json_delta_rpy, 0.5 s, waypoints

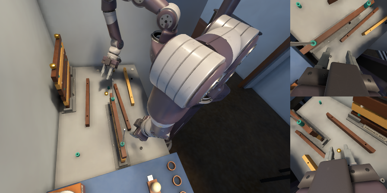R 369 -228 885, 42 51 -75, 77 -64 -1, 34. L 279 191 931, 13 -42 -90, -72 -66 20, 52. Base. Camera 433 435 1522, -33 -55 -76, -93 30 19

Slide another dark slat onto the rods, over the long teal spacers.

{"right": {"position": {"x": 22.6, "y": -124.5, "z": -31.5}, "rotation": {"roll": -2.4, "pitch": 1.4, "yaw": -32.8}}, "left": {"position": {"x": -28.6, "y": -103.2, "z": -13.1}, "rotation": {"roll": 20.3, "pitch": 10.8, "yaw": -19.7}}, "base": {"forward": -0.1, "left": 0.0, "turn_left": 0.0}}
